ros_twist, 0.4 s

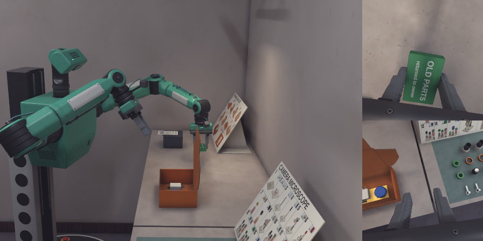R 551 -316 345, 58 0 -81, 14 -98 10, 34. L 636 332 86, 1 0 -100, -96 -29 -1, 49. Base. Camera 968 -1652 757, -21 94 -26, 98 22 2

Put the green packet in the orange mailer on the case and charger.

right_twist: {linear: {x: 0.000, y: -0.001, z: 0.000}, angular: {x: 0.00, y: 0.00, z: 0.00}}
right_gripper: {position: 0.034}
left_twist: {linear: {x: -0.114, y: -0.207, z: 0.047}, angular: {x: 0.01, y: 0.01, z: -0.02}}
left_gripper: {position: 0.046}
cmd_vel: {linear: {x: 0.000, y: 0.000}, angular: {z: 0.000}}
